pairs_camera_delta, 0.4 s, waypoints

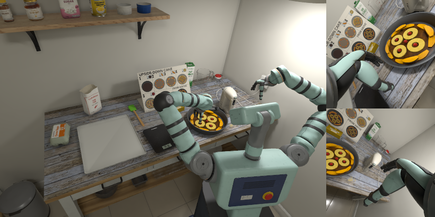R 546 -88 1140, -3 78 62, -10 -62 78, 81, tips 13 -10 103, 18 89 104, 3 90 105. L 217 64 1219, -1 85 52, 18 52 -84, 60, tips 13 -3 105, 20 -75 106, 6 -75 106. Base. Camera 964, 4 -78 -62

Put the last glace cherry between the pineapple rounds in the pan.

done
